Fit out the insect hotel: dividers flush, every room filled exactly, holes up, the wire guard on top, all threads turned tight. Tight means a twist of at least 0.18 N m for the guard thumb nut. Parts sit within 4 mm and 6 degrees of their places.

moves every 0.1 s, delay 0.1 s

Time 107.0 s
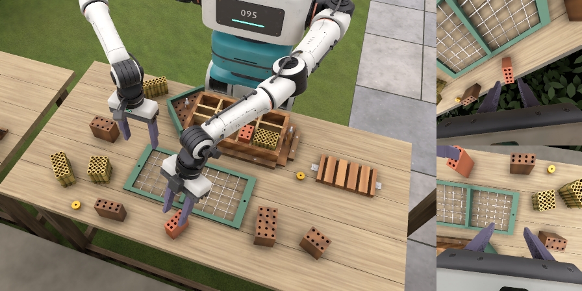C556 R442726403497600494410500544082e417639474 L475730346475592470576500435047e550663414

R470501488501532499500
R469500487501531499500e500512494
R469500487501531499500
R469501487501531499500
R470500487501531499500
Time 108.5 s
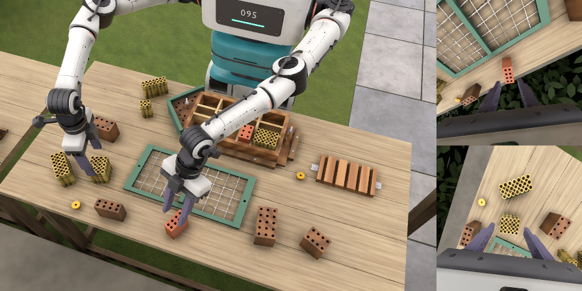C556 R412731390500600500500500600082e421651464 L475730345475592470576500435047e550663414

L501513501
L501517500
L501517499
L500516500
L500513501500499500471
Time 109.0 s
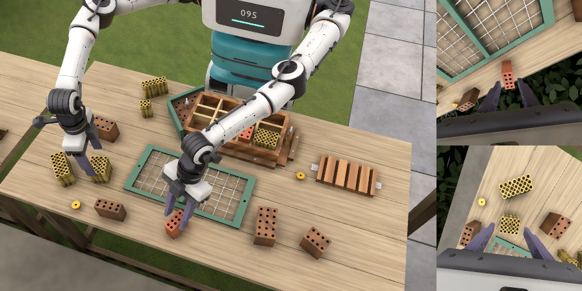C556 R412731390500600500500500600082e421651464 L476737345475592470576500435047e550668414

L500508500
L499503500500500500500
hold
hold
hold
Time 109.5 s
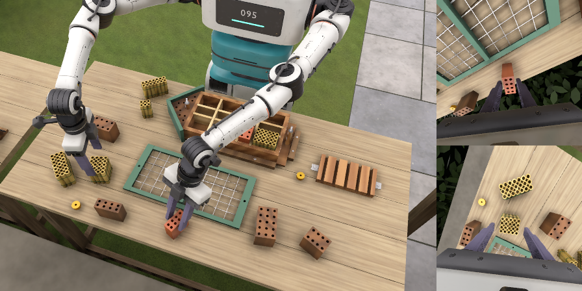C556 R412731390500600500500500600082e421651464 L476740346475592470576500435029e549669415

hold
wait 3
L500488500
L500475501
L502460507500502500500
L503453516500505500500e525463488
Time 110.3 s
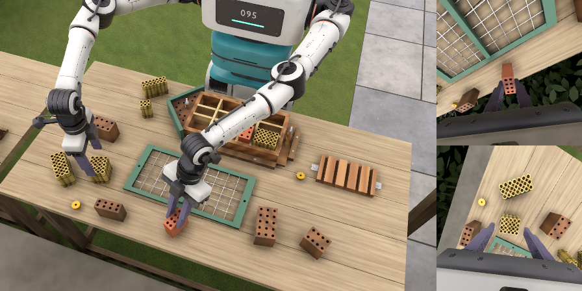C556 R412731390500600500500500600082e421651464 L475733346475592470576500435029e553663413

L505461527500510500500
L506476538500513500500
L507485545501515500500
L509492555501518500500e536484492
L511498563501521500500e535486494
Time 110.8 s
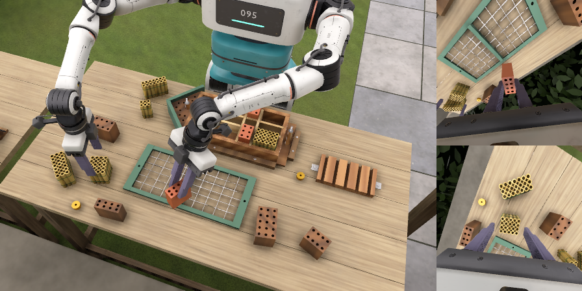C556 R412731390500600500500500600082e421651464 L478717365469592476560500420029e572648407

L512500566501522500500e530490496
L511500567501523500500e524493498
L511500567501523499500e518495499
L511500567501523499500e514498499
L511500567501522500500e510497500
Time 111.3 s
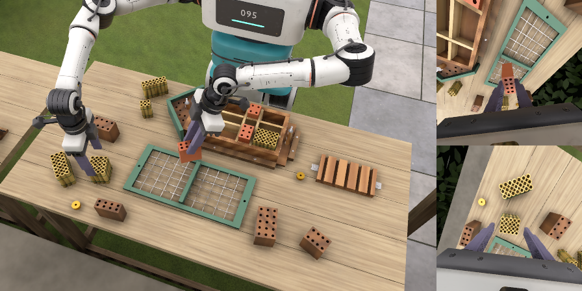C556 R412731390500600500500500600082e421651464 L484717402462592491521499402029e585644406

L512500567501522500500e506496501
L512500567500523500500e501497501
L511501565500522500500e496500500
L510505557501519500500e492502500
L508511544501515500500e490505500
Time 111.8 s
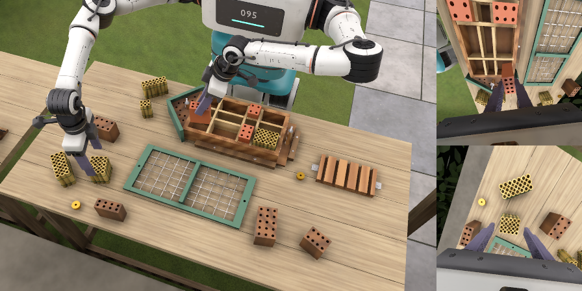C556 R412731390500600500500500600082e421651464 L491718438461592507480499402029e585642406

L504517526501509500500e491508499
L501518511
L501511503501501500500
hold
hold
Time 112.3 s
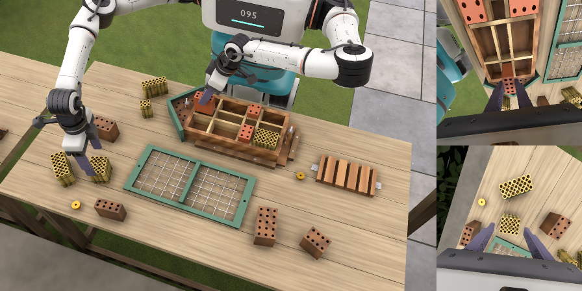C556 R412731390500600500500500600082e421651464 L492725448462592512469500405029e583646406

hold
hold
L500501500
L500503500500499500500
L500505500
L500505500
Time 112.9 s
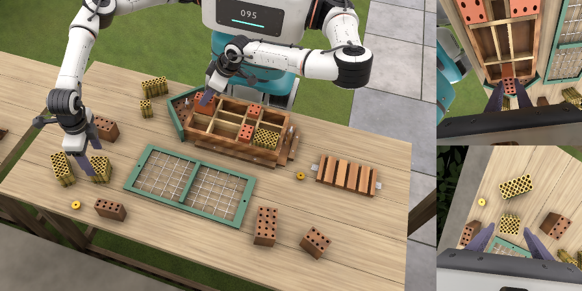C556 R412731390500600500500500600082e421651464 L492726448462592512470500405029e582646406

L500505500
L500505500
L500505500
L500505500
L500505500
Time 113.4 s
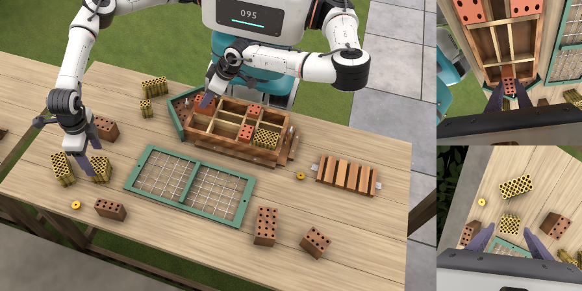C556 R412731390500600500500500600082e421651464 L492729448463592512470500405029e582648405

L500505500
L500505500
L500505500
L501505500
L501505500
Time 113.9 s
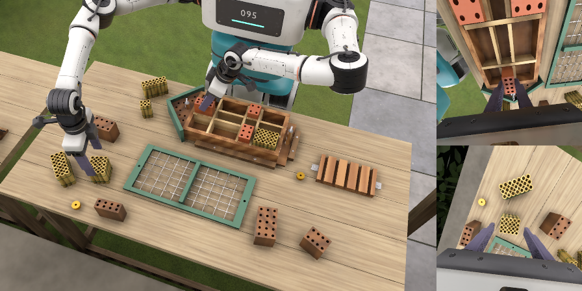C556 R412731390500600500500500600082e421651464 L492733448462592512470500405029e581650405

L500505500
L500505500
L500505500
L500504500
L500505500
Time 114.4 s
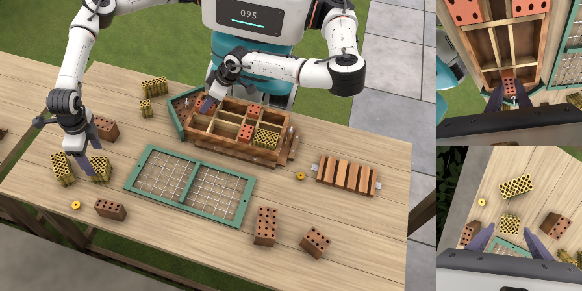C556 R412731390500600500500500600082e421651464 L492736448462592512470500405029e580652405

L500506500500500500511
L500504500
L500502500
hold
L500501500
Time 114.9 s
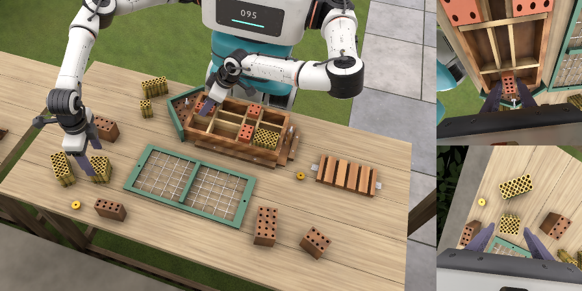C556 R412731390500600500500500600082e421651464 L492738448462592512470500405040e580653404

hold
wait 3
R500507501
R500513501
R500517501
R501517500
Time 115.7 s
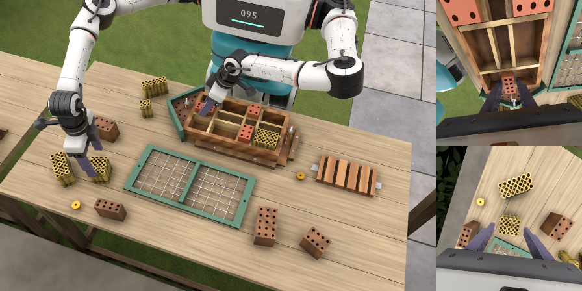C556 R412735390500600500500500600082e421653464 L492738448462592512470500405040e580653404

R500516500
R500513500500500500470
R500508500
hold
hold
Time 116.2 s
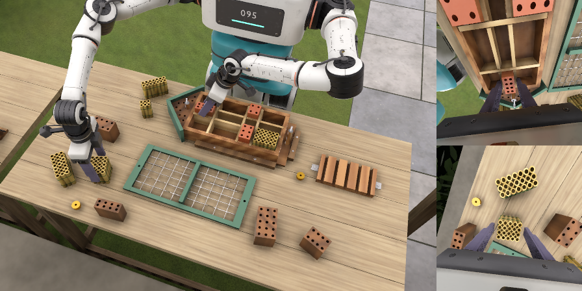C556 R412742391500600500500500600082e421656463 L492738448462592512470500405040e580653404

hold
hold
hold
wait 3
R500489500 L500488500e500491502
R500476500 L501477497500501500533e506485502
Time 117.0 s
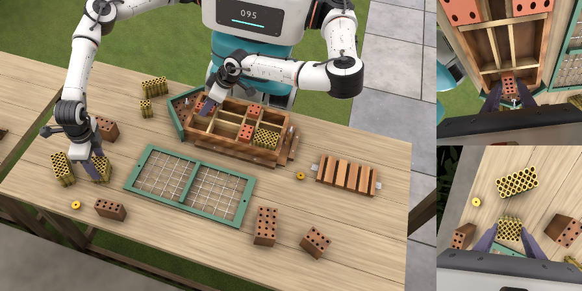C556 R412740390500600500500500600063e421655463 L492736448462592512470500405040e580652405

R503462502500498500500 L508472485499506498500
R509454505500496500500 L515474469498513496500
R523455512500490500500 L522484455498518495500
R537464521500483500500 L527496446497522494500
R547479527501478500500e493476522 L528501442496524494500
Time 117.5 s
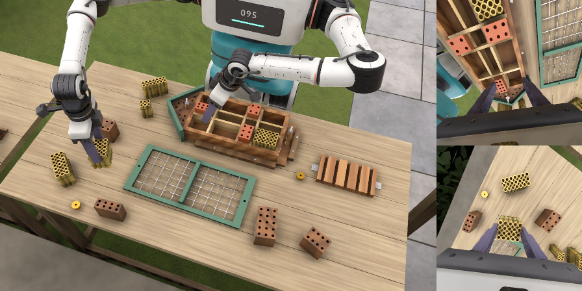C556 R422718396499600499484501599063e418642471 L502725429473595517446500416073e593650404

R552493530501476499500 L528501441495524495500
R554500531501475499500 L528501440494524495500
R555500531501474499500 L528502440494524495500e502501500
R555501531501474499500 L528501439494524496500
R555501531501475499500 L527501438493524497500
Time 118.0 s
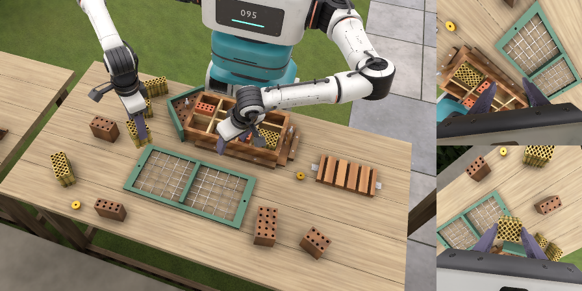C556 R451716413499600499440500580063e416635478 L518725396490598518414500449073e597654404

R555501531501475499500 L527501438492524497500
R556500530501475499500e511490492 L527501438491524497500e493500500
R555501530501475499500 L526501438491524498500e491501499
R552503529501476499500 L526501438491524499500e491502499
R542510524501480499500 L524502441492522499500e487502499
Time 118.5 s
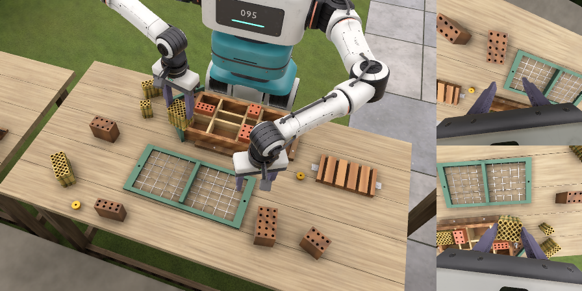C556 R480716430499600500410500544063e422630474 L533726362499600507400499492073e594656403

R530518517501486499500 L520503447493520499500
R517522509500493499500 L513511464494514500500
R507522504500497499500 L506517482496507500500
R503513501 L502511492
L499504497
